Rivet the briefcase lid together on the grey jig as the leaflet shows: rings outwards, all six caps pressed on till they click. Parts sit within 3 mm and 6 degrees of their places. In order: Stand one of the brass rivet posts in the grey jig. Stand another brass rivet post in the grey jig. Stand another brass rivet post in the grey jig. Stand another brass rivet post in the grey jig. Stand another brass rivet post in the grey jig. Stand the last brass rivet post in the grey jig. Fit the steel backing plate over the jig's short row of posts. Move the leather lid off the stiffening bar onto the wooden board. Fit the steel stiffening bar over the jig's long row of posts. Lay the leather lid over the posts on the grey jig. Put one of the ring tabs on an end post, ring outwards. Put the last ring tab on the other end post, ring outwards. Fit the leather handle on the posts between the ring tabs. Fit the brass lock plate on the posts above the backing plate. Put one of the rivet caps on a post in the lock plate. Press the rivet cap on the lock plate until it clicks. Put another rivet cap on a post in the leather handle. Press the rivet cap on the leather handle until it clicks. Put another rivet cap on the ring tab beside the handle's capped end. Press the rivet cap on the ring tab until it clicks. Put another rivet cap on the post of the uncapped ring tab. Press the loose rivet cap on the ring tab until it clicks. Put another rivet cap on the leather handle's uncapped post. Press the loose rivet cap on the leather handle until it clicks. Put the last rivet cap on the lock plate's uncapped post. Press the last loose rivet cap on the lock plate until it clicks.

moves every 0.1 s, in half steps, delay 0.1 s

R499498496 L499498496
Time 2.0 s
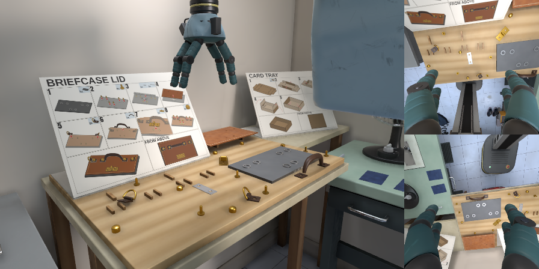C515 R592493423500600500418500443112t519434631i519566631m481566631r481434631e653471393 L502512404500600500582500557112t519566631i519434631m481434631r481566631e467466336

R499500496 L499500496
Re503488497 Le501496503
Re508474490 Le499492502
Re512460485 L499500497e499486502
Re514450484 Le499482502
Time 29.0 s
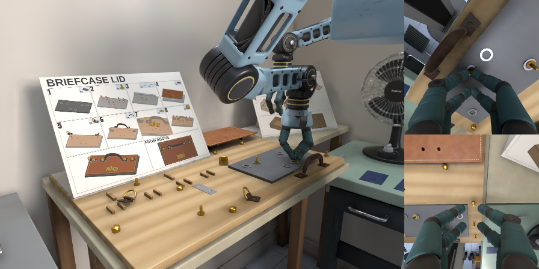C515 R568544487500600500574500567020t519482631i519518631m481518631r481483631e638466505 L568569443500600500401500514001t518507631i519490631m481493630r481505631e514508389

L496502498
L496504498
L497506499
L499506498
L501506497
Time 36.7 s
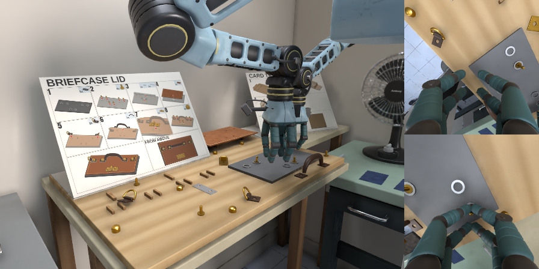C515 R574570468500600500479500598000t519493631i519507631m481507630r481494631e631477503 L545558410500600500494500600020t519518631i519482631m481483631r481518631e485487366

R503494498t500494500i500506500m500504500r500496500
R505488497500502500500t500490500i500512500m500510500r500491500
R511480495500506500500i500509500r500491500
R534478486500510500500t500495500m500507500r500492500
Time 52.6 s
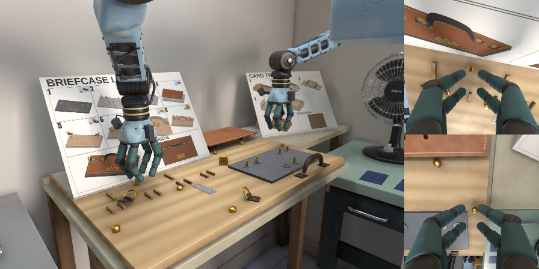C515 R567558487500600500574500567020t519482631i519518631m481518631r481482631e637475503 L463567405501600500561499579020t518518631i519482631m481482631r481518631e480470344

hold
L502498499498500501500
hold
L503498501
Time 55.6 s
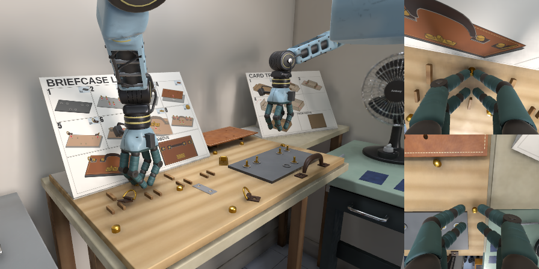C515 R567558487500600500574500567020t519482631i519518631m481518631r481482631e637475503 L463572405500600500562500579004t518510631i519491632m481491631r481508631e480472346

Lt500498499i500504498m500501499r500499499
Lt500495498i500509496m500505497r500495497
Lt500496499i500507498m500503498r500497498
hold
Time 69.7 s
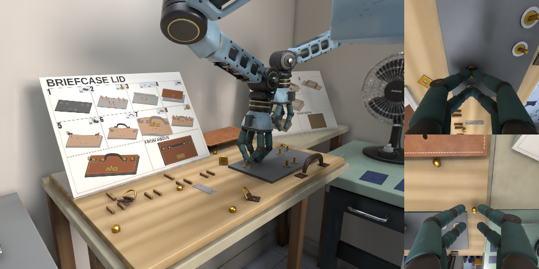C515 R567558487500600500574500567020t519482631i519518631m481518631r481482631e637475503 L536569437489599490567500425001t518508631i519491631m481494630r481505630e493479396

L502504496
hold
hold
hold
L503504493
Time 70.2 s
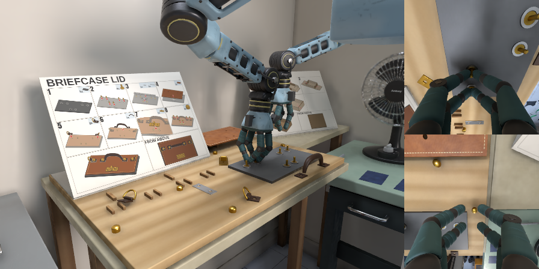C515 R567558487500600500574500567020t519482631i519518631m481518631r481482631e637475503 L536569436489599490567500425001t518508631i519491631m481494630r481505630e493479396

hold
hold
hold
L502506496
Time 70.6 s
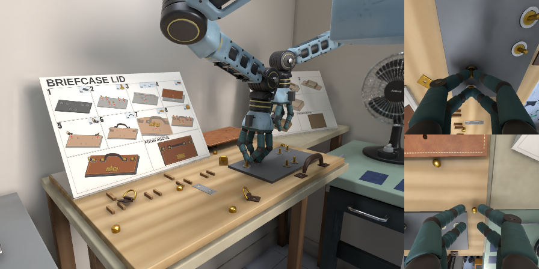C515 R567558487500600500574500567020t519482631i519518631m481518631r481482631e637475503 L536569436489599490567500425001t518508631i519491631m481494630r481505630e493479396

hold
hold
L499504496
hold
Li500511496
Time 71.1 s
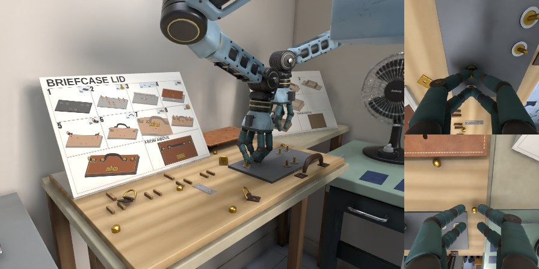C515 R567558487500600500574500567020t519482631i519518631m481518631r481482631e637475503 L536569436489599490567500425001t518508631i519491631m481494630r481505630e493479396

L498504497
hold
hold
hold
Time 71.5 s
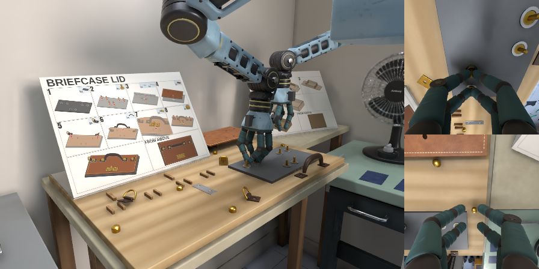C515 R568558487500600500574500567020t519482631i519518631m481518631r481482631e637475503 L536569436489599490567500425001t518508631i519491631m481494630r481505630e493479396

hold
L499504498
hold
L500504500
L502504499
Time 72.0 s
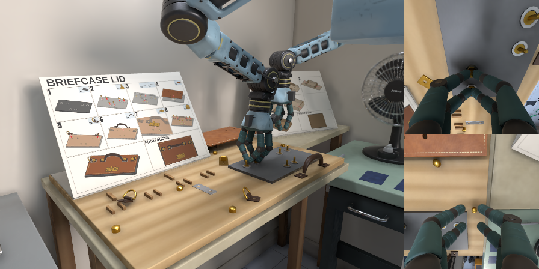C515 R567558487500600500574500567020t519482631i519518631m481518631r481482631e637475503 L536569436489599490566500425001t518508631i519492631m481494630r481505630e493479396

hold
L503504498
Lt500492496i500510496
L502504496
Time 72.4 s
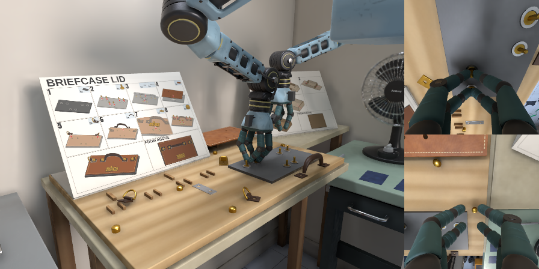C515 R567558487500600500574500567020t519482631i519518631m481518631r481482631e637475503 L536569436489599490567500425001t518508631i519492631m481494630r481505630e493479396

hold
L501504494
L499504496
L499506496
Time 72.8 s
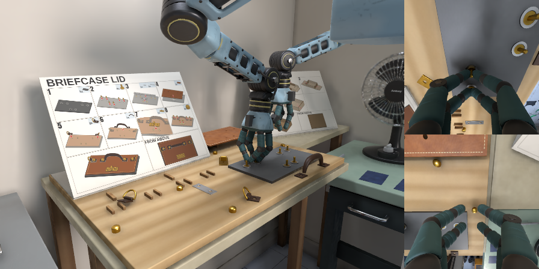C515 R567558487500600500574500567020t519482631i519518631m481518631r481482631e637475503 L536569436489599490567500425001t518508631i519491631m481494630r481505630e493479396

L499506498
hold
hold
hold
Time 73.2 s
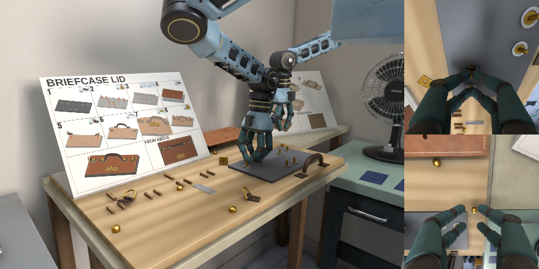C515 R567558487500600500574500567020t519482631i519518631m481518631r481482631e637475503 L536569436489599490567500425001t518508631i519492631m481494630r481505630e493479396

L501502497
L501498497
hold
L499498498
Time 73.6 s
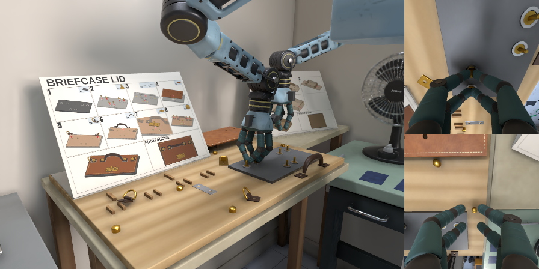C515 R567558487500600500574500567020t519482631i519518631m481518631r481482631e637475503 L536569436489599490567500425001t518508631i519491631m481494630r481505630e493479396

hold
hold
L501498497
hold
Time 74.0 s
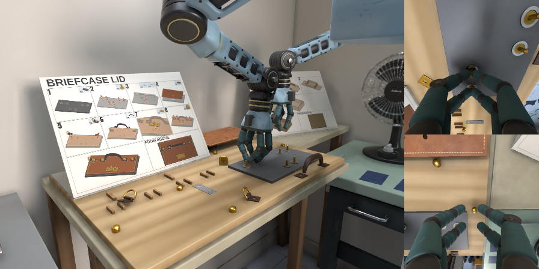C515 R567558487500600500574500567020t519482631i519518631m481518631r481482631e637475503 L536569436489599490567500425001t518508631i519491632m481494630r481505630e493479396

hold
hold
L501500497
hold
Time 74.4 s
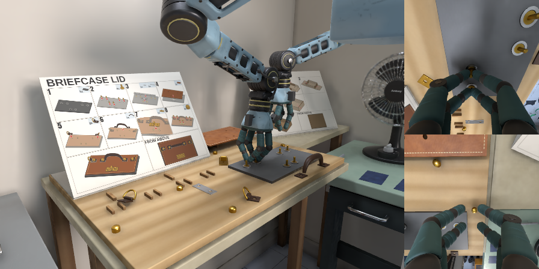C515 R567558487500600500574500567020t519482631i519518631m481518631r481482631e637475503 L536569436489599490567500425001t518508631i519491632m481495629r481505630e493479396

L501502497
L501504497
hold
L501506497
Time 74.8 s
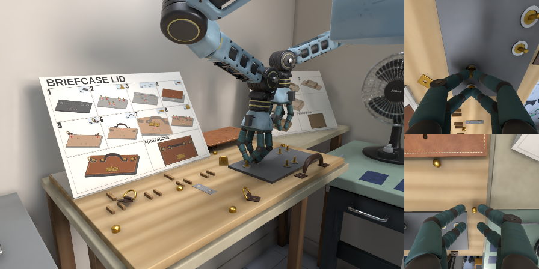C515 R567558487500600500574500567020t519482631i519518631m481518631r481482631e637475503 L536569436489599490567500425001t518508631i519491632m481494630r481505630e493479396

hold
L501508497
hold
hold
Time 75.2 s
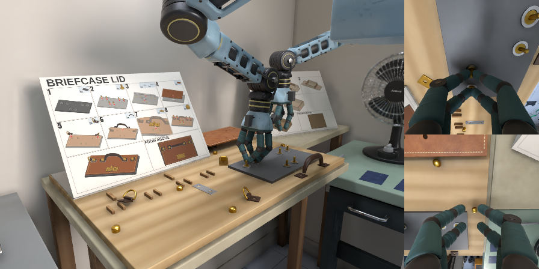C515 R567558487500600500574500567020t519482631i519518631m481518631r481482631e637475503 L536569436489599490567500425001t518508631i519491631m481494630r481505630e493479396

hold
hold
hold
L502506496
L502504496
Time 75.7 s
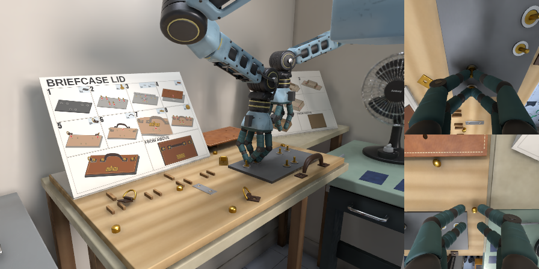C515 R567558487500600500574500567020t519482631i519518631m481518631r481482631e637475503 L536569436489599490567500425001t518508631i519491631m481494630r481505630e493479396

hold
L503502498
hold
hold
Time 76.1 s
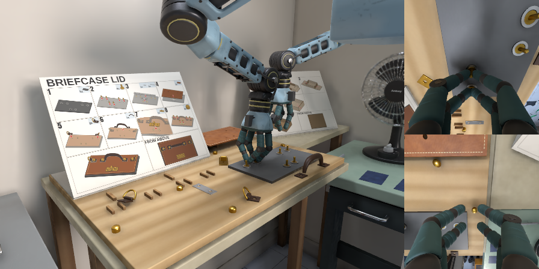C515 R567558487500600500574500567020t519482631i519518631m481518631r481482631e637475503 L536569436489599490567500425001t518508631i519491631m481494630r481505630e493479396

L502502496
hold
hold
L502504496
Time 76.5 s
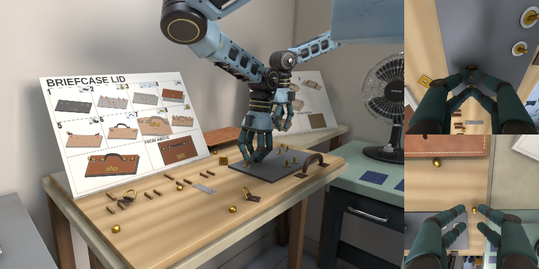C515 R567558487500600500574500567020t519482631i519518631m481518631r481482631e637475503 L536569436489599490567500425001t518508631i519491631m481494630r481505630e493479396

hold
hold
L502502496
hold
hold
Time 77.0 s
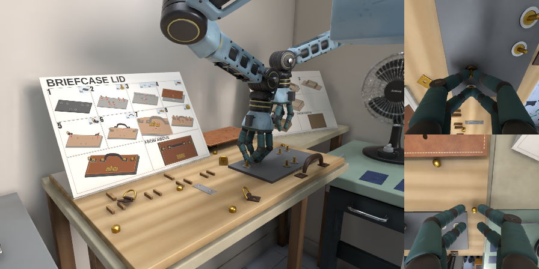C515 R567558487500600500574500567020t519482631i519518631m481518631r481482631e637475503 L536569436489599490567500425001t518508630i519491632m481494630r481505630e493479396

hold
L502500496498500501500
L502496496495500503500
L503494498490500510500
L503494501486500515500
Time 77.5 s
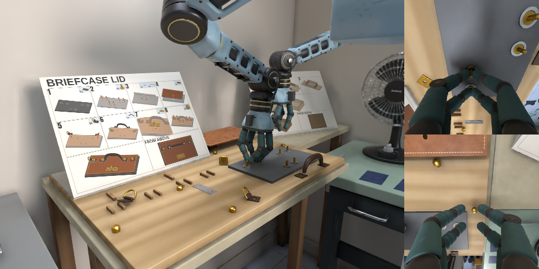C515 R567558487500600500574500567020t519482631i519518631m481518631r481482631e637475503 L537569436488599489567500425001t518508630i519490632m481494630r481505630e494479397

L504496502485500517500
L504498502485500517500
L503500501
L502502499495502506500
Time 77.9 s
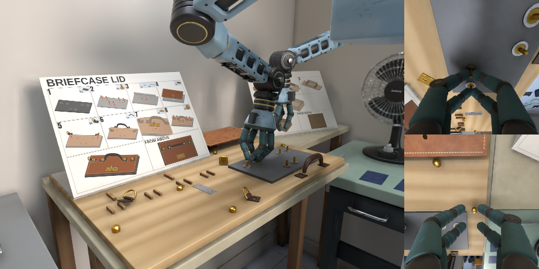C515 R567558487500600500574500567020t519482631i519518631m481518631r481482631e637475503 L537569436479596481567499426001t518508630i519490632m481494630r481505630e498480402

L499502496
hold
hold
hold
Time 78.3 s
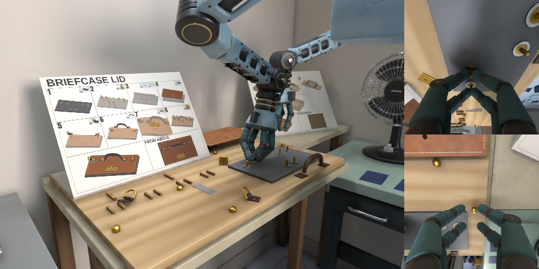C515 R567558487500600500574500567020t519482631i519518631m481518631r481482631e637475503 L537568437477595479566500425001t518508630i519491632m481494630r481505630e499480403

hold
L501502497
hold
L502504499
hold
L502502499
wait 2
L502502499502500499500
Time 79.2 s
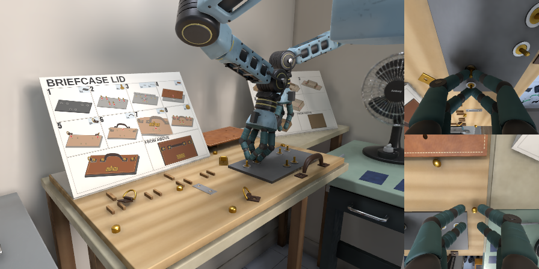C515 R567558487500600500574500567020t519482631i519518631m481518631r481482631e637475503 L537568437477595479566499425001t518508630i519491632m481494630r481505630e500480404

L502502499503500498500
L501502497505500494500
L499504496509500492500
L499504496509500489500i499512495
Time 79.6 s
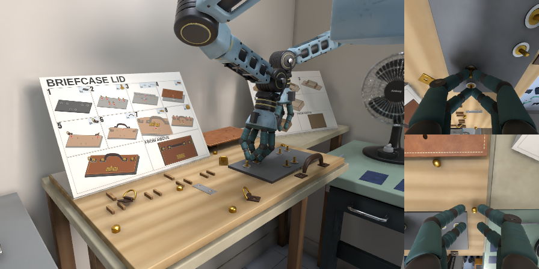C515 R567558487500600500574500567020t519482631i519518631m481518631r481482631e637475503 L537569437479596481566500425001t518508630i519491632m481494630r481505630e498480402

L499502496509500489500
L499502496508500490500
L499502496505500494500
hold
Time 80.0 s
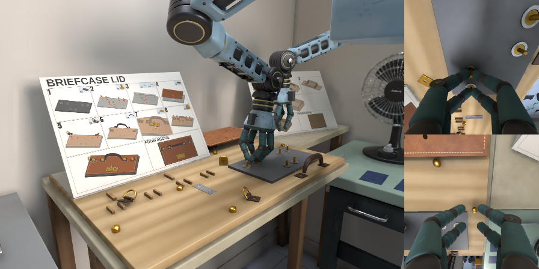C515 R567558487500600500574500567020t519482631i519518631m481518631r481482631e637475503 L537569436485598486566500425001t518508630i519491632m481494630r481505630e495479399

hold
hold
hold
L499502498
hold
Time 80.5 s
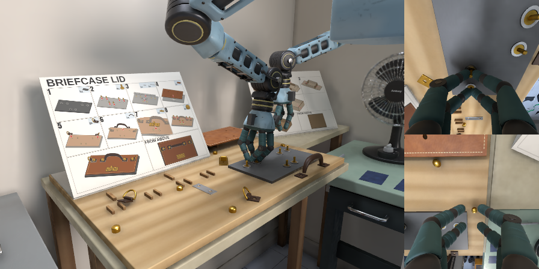C515 R567558487500600500574500567020t519482631i519518631m481518631r481482631e637475503 L537569436485598486566500425001t518508630i519491632m481494630r481505630e495479399

hold
L499502498
L497504499
hold
Li499511496
Li499511496
L497502499i499511496
Li499511496
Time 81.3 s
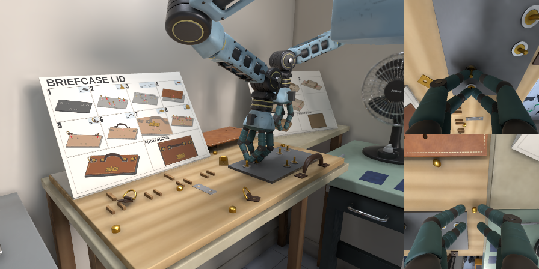C515 R567558487500600500574500567020t519482631i519518631m481518631r481482631e637475503 L537569437485598487566500425000t518508631i519491631m481494630r481505630e495479398

Li499511496
Li499511496
Li499511496
Li499511496
Li499511496
Li499511496
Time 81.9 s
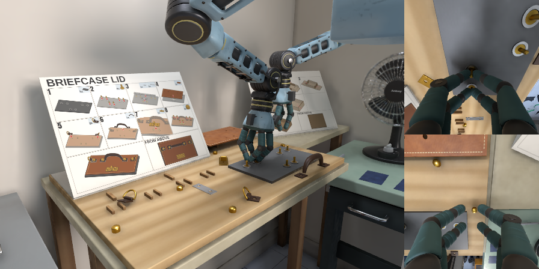C515 R567558487500600500574500567020t519482631i519518631m481518631r481482631e637475503 L536569437485598487566500425000t518508631i519492632m481494630r481505630e495479398

Li499510496
Li499510496
L498502497i499510496
Li499510495
Li498511495
L495502496i498511495
Li498511496
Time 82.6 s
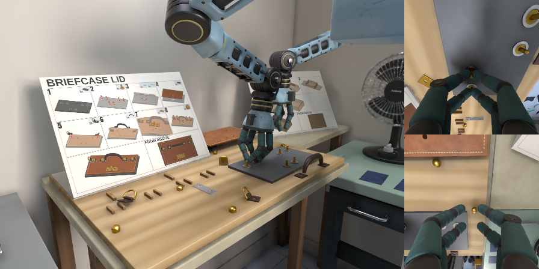C515 R567558487500600500574500567020t519482631i519518631m481518631r481482631e637475503 L536569437485598487566500425001t518508631i519492631m481494630r481505630e495479398

Li498511496
Li498511496
L498504497i498511496
Li498511495
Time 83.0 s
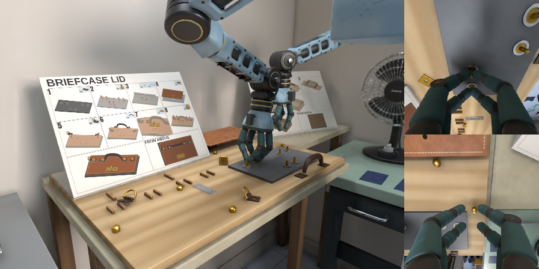C515 R567558487500600500574500567020t519482631i519518631m481518631r481482631e637475503 L536569437485598487566500425001t518508631i519492632m481494630r481505630e494479398

L497502495i498511495
Li498511496
Li498511496
L498502497i498511496
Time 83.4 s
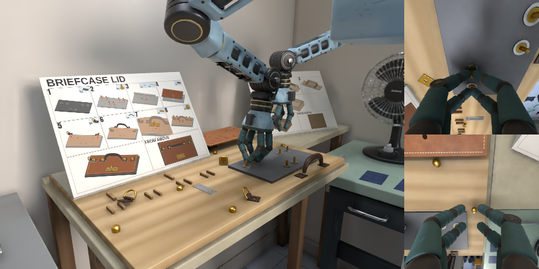C515 R567558487500600500574500567020t519482631i519518631m481518631r481482631e637475503 L536569436485598487566500425001t518508631i519492631m481494630r481505630e494479398

Li498511495
Li498511495
Li498511495
Li498511496
L498504497i498511496
Li498511496
Li498511496
L498506497i498511496
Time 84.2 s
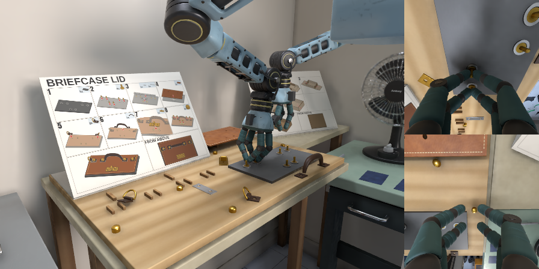C515 R568558487500600500574500567020t519482631i519518631m481518631r481482631e637475503 L536569436485598487566500425001t518508631i519492631m481494630r481505630e494479398

Li498511496
Li498511496
L501506497i498510496
Li498510496
Li498510496
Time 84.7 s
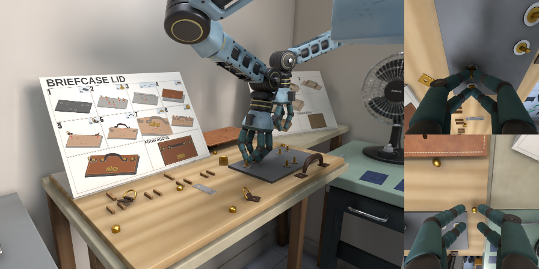C515 R567558487500600500574500567020t519482631i519518631m481518631r481482631e637475503 L536569436485598487566500425000t518508631i519492631m481494630r481505630e494479398

Li498510496
Li498510496
L501504497i498510496
Li498510496
Li498511496
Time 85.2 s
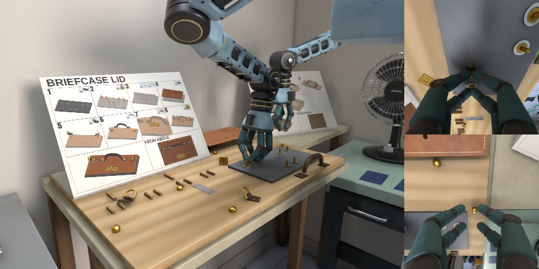C515 R567558487500600500574500567020t519482631i519518631m481518631r481482631e637475503 L536569436485598487566500425001t518508631i519492631m481494630r481505630e494479398

Li498511496
Li498511496
L501504497498500501500i498511496
L502502499496500505500i498511496
L502502499491500508500i498511496
L503502501488500511500i498511496
L503502501489500512500i498511496
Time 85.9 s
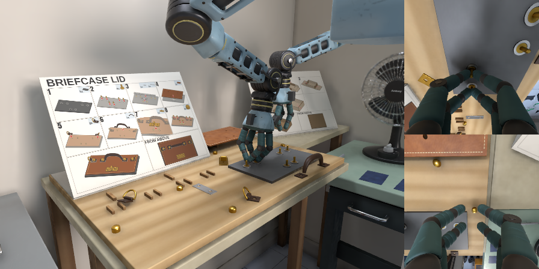C515 R567558487500600500574500567020t519482631i519518631m481518631r481482631e637475503 L536569437483597485566500425001t518508631i519492631m481494630r481505630e496479399

L503502501489500512500i498511496
L503502501489500512500i498510496
L503504501489500512500i498510496
L502504499491500508500i498510496
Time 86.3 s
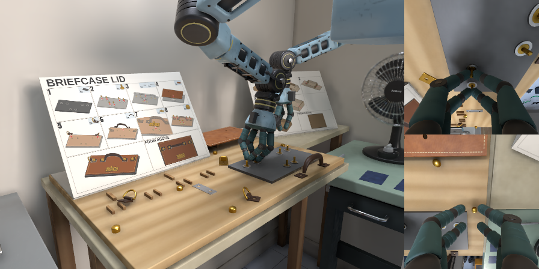C515 R567558487500600500574500567020t519482631i519518631m481518631r481482631e637475503 L536569437476595479567500425001t518508631i519492631m481494630r481505630e500480404

L502502499i498510496
Li498510496
L501504497498500501500i498510496
Li498510496
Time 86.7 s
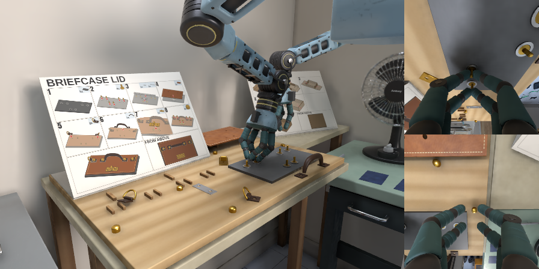C515 R567558487500600500574500567020t519482631i519518631m481518631r481482631e637475503 L537568437473593475567500425001t518508631i519492631m481494630r481505630e502480406

Li498510496
Li498510496
Li498510496
L501502497t500496498i499505498m500504498r500496498
Lt500501500i500500501m500501500r500501500
L499500498t500502500i500498500m500498500r500502500
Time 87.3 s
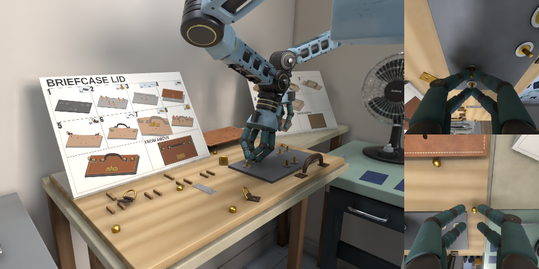C515 R567558487500600500574500567020t519482631i519518631m481518631r481482631e637475503 L537568437473593475567500425001t518509631i519491631m481493630r481506630e502480406

Lt500504500i500496500m500496500r500504500
L499498498t500508500i500490500m500491500r500509500
Lt500509500i500489500m500491501r500509501
L501490497t500505500i500493500r500508501
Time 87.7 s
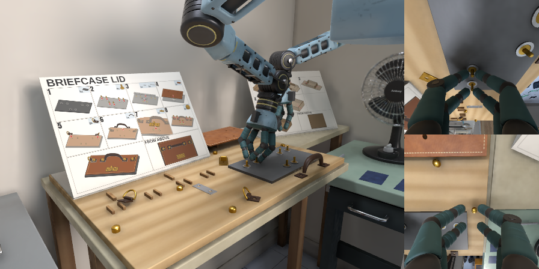C515 R567558487500600500574500567020t519482631i519518631m481518631r481482631e637475503 L537568437473593475567499425017t518517631i519484631m481487630r481513631e502480406

L499480496i500498500m500496501
L495464489507500493500
L484448477516500481500
L477444470527500472500m500499500
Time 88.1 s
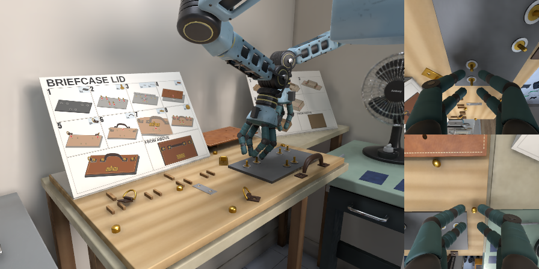C515 R568558487500600500574500567020t519482631i519518631m481518631r481482631e637475503 L536564436475594477566500425021t518519631i519482631m481483631r481517631e500478405

L474454467531500464500
L481470472527500469500
hold
hold
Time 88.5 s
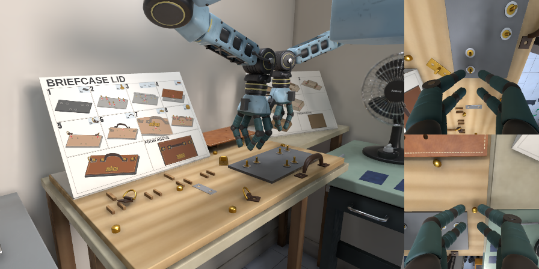C515 R567558487500600500574500567020t519482631i519518631m481518631r481482631e637475503 L533557432492599493566500425021t518519631i519482631m481482631r481518631e486472390

L502498499
hold
hold
Lt500502501i500498501m500497501r500503501
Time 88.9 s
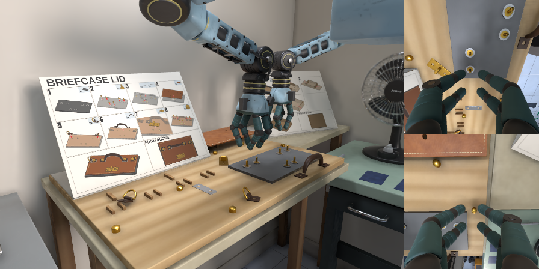C515 R567558487500600500574500567020t519482631i519518631m481518631r481482631e637475503 L533557432494600494566500425021t518519631i519482631m481482631r481518631e485471387

Lt500513503i500486503m500486503r500514503
Lt500530504i500469504m500469504r500531504
Lt500537501i500458500m500458500r500542500
Lt500534497i500463497m500463497r500537497
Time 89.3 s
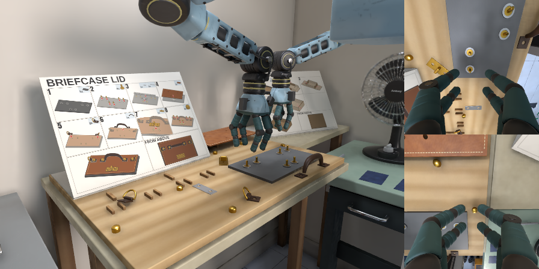C515 R567558487500600500574500567020t519482631i519518631m481518631r481482631e637475503 L533557432494600494566500425058t518538635i519464635m481464635r481536635e485471387

Lt500521496
hold
hold
hold
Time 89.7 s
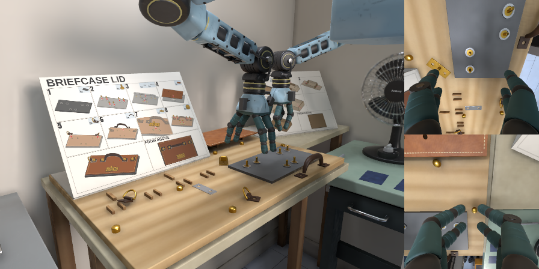C515 R567558487500600500574500567020t519482631i519518631m481518631r481482631e637475503 L533557432494600494566500425112t518565631i519434632m481435631r481565632e485471387

L497502492500490500500t500489500i500511500m500511500r500489500
L491504484502478499500
L485510471503462501500t500489499i500510499m500511499r500490499
L479512459503450501500t500490499i500509499m500510499r500491499
L474516452502444503500t500489499i500510499m500511499r500490499
